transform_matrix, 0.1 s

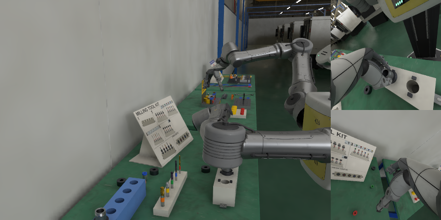R 432 -625 329, -1 0 -100, 66 -75 -1, 104, tips 9 -10 133, 25 112 135, 7 113 135, -11 113 131. L 409 -88 111, 0 0 -100, 79 61 0, 24, tips 15 -30 134, 26 -70 135, 7 -71 135, -11 -46 60. Base. Camera 553 1002 627, 9 -96 -25, -100 -9 -2
right matrix: 0.750 0.661 -0.005 0.432 0.661 -0.750 0.003 -0.625 -0.002 -0.006 -1.000 0.329; gripper: 0.104; thumb: 0.009 -0.010 0.133; index: 0.025 0.112 0.135; middle: 0.007 0.113 0.135; ring: -0.011 0.113 0.131
left matrix: -0.613 0.790 -0.004 0.409 0.790 0.613 0.000 -0.088 0.003 -0.003 -1.000 0.111; gripper: 0.024; thumb: 0.015 -0.030 0.134; index: 0.026 -0.070 0.135; middle: 0.007 -0.071 0.135; ring: -0.011 -0.046 0.060
base: 0.000 0.000 0.000

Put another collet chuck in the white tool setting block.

right matrix: 0.750 0.661 -0.005 0.432 0.661 -0.750 0.002 -0.624 -0.003 -0.005 -1.000 0.330
left matrix: -0.612 0.791 -0.004 0.409 0.791 0.612 0.002 -0.088 0.004 -0.002 -1.000 0.110; gripper: 0.027; thumb: 0.015 -0.028 0.134; index: 0.026 -0.072 0.135; middle: 0.007 -0.073 0.135
